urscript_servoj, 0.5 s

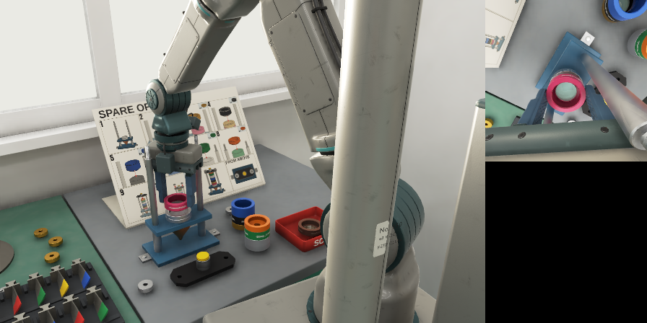R joints -28 21 -8 116 4 43 62, 468 158 122, 0 0 -100, -70 -71 0, 55. Torso joints 466. Camera -319 378 541, 83 -40 -39, -44 -90 -1
servoj([-0.4805, 0.3737, -0.1333, 2.0260, 0.0764, 0.7466, 1.0783])
rq_move(128)
set_torso([0.466])

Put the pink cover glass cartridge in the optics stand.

servoj([-0.4773, 0.3950, -0.1304, 2.0344, 0.0814, 0.7169, 1.0734])
rq_move(151)
